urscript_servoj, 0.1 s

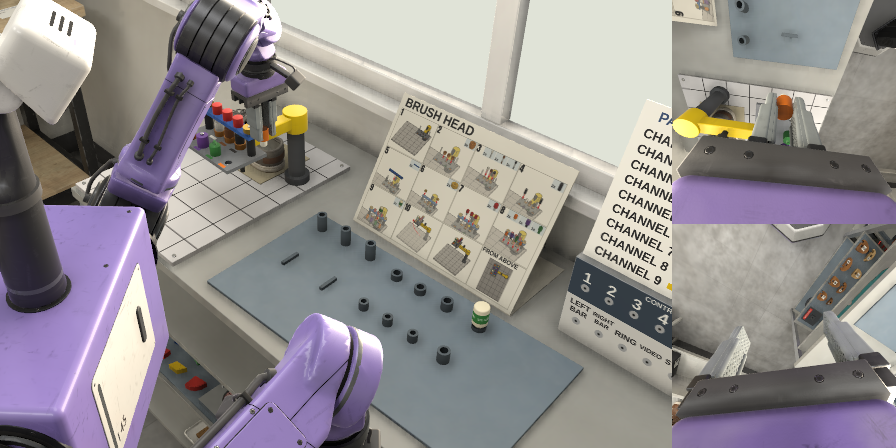R joints 150 52 57 121 -17 -108 93, 380 -189 333, 0 0 -100, 0 100 0, 94. L joints 151 6 -80 106 53 -77 64, 220 620 287, 1 0 -100, -72 -70 -1, 20. Torso joints 749. Base. Camera 398 -591 1001, -3 79 -61, 100 3 0
servoj([2.6209, 0.9114, 0.9950, 2.1106, -0.3049, -1.8926, 1.6156]) # right
rq_move(0) # right
servoj([2.6276, 0.1011, -1.3898, 1.8568, 0.9313, -1.3515, 1.1109]) # left
rq_move(200) # left
set_torso([0.749])
set_base([0.000, 0.000, 0.0000])

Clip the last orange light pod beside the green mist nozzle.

servoj([2.6190, 0.9100, 0.9951, 2.1109, -0.3077, -1.8904, 1.6155]) # right
servoj([2.6658, 0.2021, -1.4916, 1.8386, 0.8860, -1.3151, 0.9836]) # left
rq_move(255) # left
set_base([0.000, 0.000, 0.0003])
